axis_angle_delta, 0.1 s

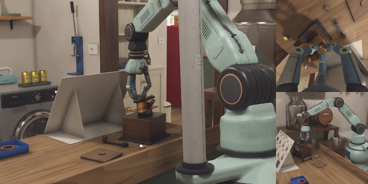R 573 31 189, 1 0 -100, 60 80 0, 19, tips 0 -18 146, 16 8 146, -15 9 146. Base. Camera -766 710 457, 88 -45 -17, -46 -89 -1

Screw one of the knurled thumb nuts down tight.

position: 0.0 0.0 0.1; rotation: 0.00 0.00 -1.00 28.0; gripper: 0.5; thumb: 0.0 1.1 -0.5; index: -1.5 -0.7 -0.8; middle: 1.4 -0.9 -0.8
